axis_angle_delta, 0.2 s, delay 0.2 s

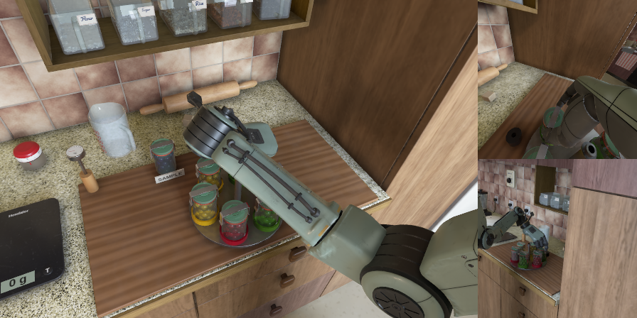R 624 38 117, 41 -4 -91, -10 -99 0, 37, tips 23 17 149, 19 92 149, 8 54 76, -13 51 67. Base. Camera 185 336 654, 58 -38 -73, -51 -86 4

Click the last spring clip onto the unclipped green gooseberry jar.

position: 0.1 0.0 0.6; rotation: 0.18 0.96 -0.22 0.5; gripper: 3.9; thumb: 0.1 -0.2 0.0; index: 0.0 0.1 0.0; middle: 0.0 -0.1 0.1; ring: 0.0 -0.1 0.0
base: 0.0 0.0 0.0
